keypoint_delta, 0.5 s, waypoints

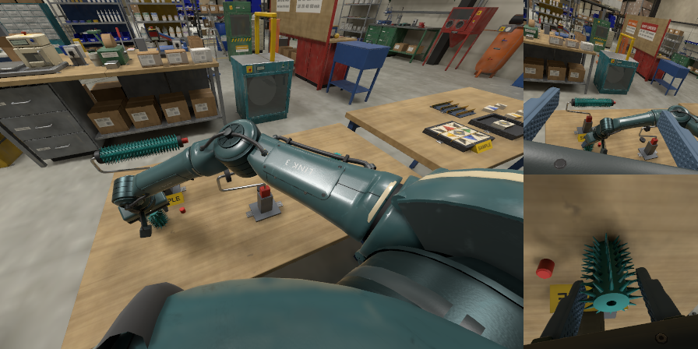R -359 502 332, -25 92 32, -79 0 -62, 56. L -383 -10 -94, 3 7 100, 100 -4 -3, 110. Base. Head -29 44. Camera 554, 0 69 72, 100 0 0

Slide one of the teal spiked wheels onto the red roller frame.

R534429526490513466492495485 L500500500500500500500500500 B500500500 E501500
